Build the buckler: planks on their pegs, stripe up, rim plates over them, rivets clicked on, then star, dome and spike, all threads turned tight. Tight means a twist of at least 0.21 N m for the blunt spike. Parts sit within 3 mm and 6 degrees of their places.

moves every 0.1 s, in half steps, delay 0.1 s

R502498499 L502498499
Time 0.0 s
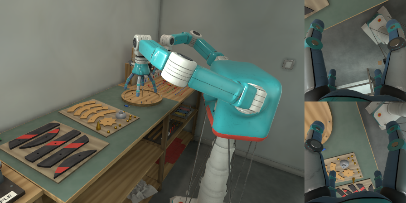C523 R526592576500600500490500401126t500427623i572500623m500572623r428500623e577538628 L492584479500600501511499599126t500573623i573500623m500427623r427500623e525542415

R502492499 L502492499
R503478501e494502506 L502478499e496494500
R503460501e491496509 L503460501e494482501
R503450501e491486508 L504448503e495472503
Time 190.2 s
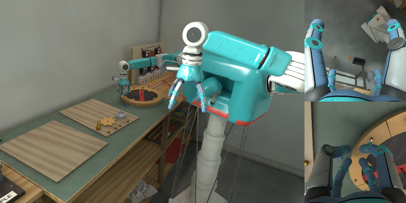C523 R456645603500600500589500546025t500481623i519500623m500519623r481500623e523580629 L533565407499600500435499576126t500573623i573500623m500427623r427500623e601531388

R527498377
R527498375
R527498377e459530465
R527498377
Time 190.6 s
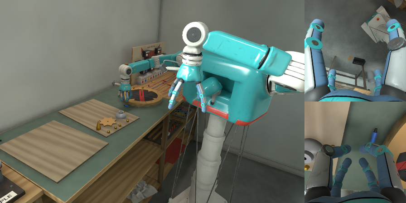C523 R462645576500600501589500546026t500480623i520500623m500520623r481500623e517582625 L533565407499600500435499576126t500573623i573500623m500427623r427500623e601531388

R528498379
R528496381
R528496381
R525498395
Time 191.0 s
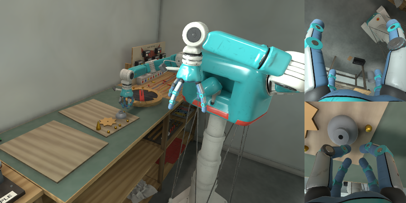C523 R468644549500600500589500546026t500480623i520500623m500520623r481500623e506590614 L533565407499600500435499576126t500573623i573500623m500427623r427500623e601531388

R519498414
R513502443
R509510467
R505512488
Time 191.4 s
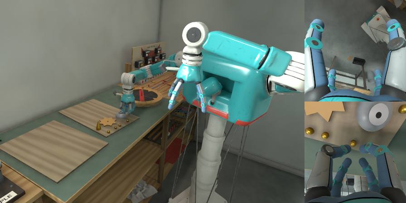C523 R471645533500600500589500546026t500480623i520500623m500520623r481500623e498597601 L533565407499600500435499576126t500573623i573500623m500427623r427500623e601531388

hold
hold
hold
hold
R500512502
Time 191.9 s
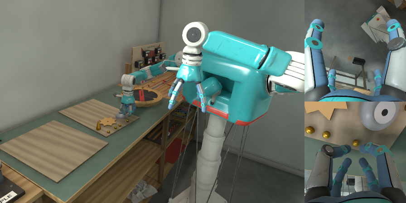C523 R472647532500600500589500546026t500480623i520500623m500520623r481500623e498599599 L533565407499600500435499576126t500573623i573500623m500427623r427500623e601531388

R500528502e512518499
R502540502
R504546502
R502542502
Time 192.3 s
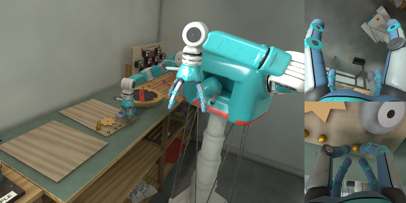C523 R472653532500600500589500546026t500480623i520500623m500520623r481500623e500601599 L533565407499600500435499576126t500573623i573500623m500427623r427500623e601531388

R502532502
R500514502
hold
hold
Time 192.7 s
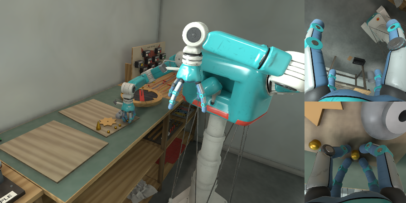C523 R472659532500600500589500546026t500480623i520500623m500519623r481500623e501604599 L533565407499600500435499576126t500573623i573500623m500427623r427500623e601531388

hold
R502502500t500508500i492500500m500495500r508500500
Rt500510500i490500500r510500500
R500504500t500505500i495500500r505500500
Rt500505500i495500500m500495500r505500500
Rt500500499i500500499m500495500r499500500
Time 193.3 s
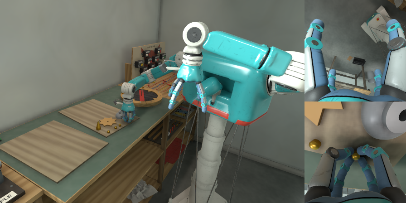C523 R472659532500600500589500546014t500488623i513500623m500516623r487500623e501604598 L533565407499600500435499576126t500573623i573500623m500427623r427500623e601531388

R500502502t500501500m500497500
R502490502t500508496i488500494m500489494r512500494
R500474502t500516491i477500486m500479487r523500486
R499448510t500522485i469500478m500471478r530500478
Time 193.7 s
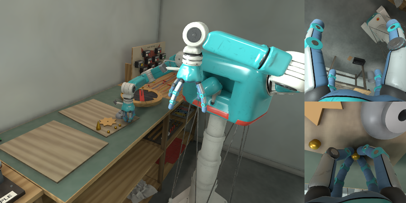C523 R472659532500600500589500546012t500488623i513500623m500514623r487500623e501604599 L533565407499600500435499576126t500573623i573500623m500427623r427500623e601531388

R496430526t500520486i471500479m500472480r528500479
R493438553t500519487i472500480m500473481r527500480
R487458577e523454560
R483476600t500519487m500473481r528500480e540454571
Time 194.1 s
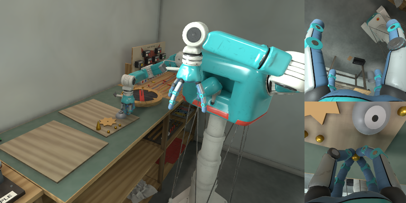C523 R471647538500600500589500546009t500490622i511500622m500512622r489500622e500596604 L533565407499600500435499576126t500573623i573500623m500427623r427500623e601531388

R480486612e548452570
R476490621e552452566
R475492625500500500500
R475492625
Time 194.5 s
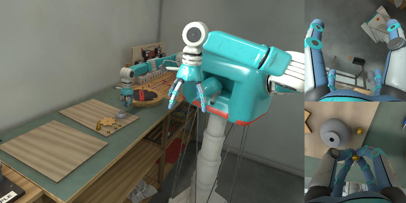C523 R466644561500600500589500546009t500490622i511500622m500512622r489500622e510586619 L533565407499600500435499576126t500573623i573500623m500427623r427500623e601531388

R477492625
R477492626
R477492625
R476492619
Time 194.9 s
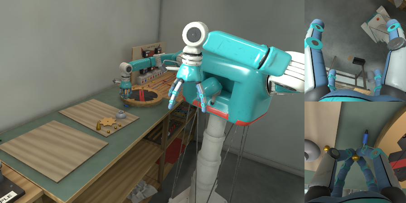C523 R461642589500600499589500546009t500490622i511500622m500512622r489500622e521579628 L533565407499600500435499576126t500573623i573500623m500427623r427500623e601531388

R479492606
R483496584
R489502561
R495512535
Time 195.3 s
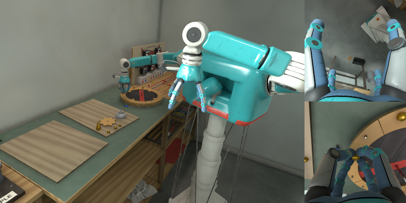C523 R456641611500600499589500546009t500490622i511500622m500512622r489500622e525577630 L533565407499600500435499576126t500573623i573500623m500427623r427500623e601531388

R497518516
R498514504
hold
hold
